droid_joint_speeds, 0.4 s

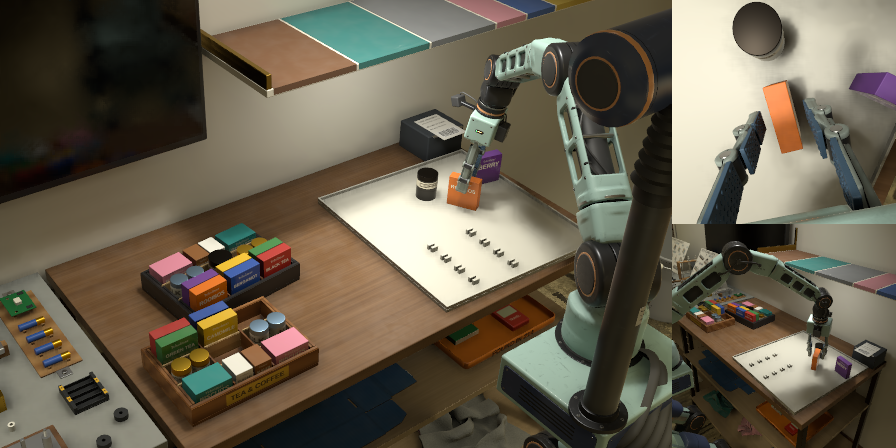R joints 27 46 0 75 10 53 -61, 611 -247 83, 16 8 -98, 48 -88 1, 48. Torso joints 251. Base. Camera -628 1072 1163, 66 -50 -56, -59 -81 3

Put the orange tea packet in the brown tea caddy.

[0.00, 0.00, 0.00, 0.00, 0.00, 0.01, 0.00, 0.85, 0.000, 0.000, 0.000, 0.000]
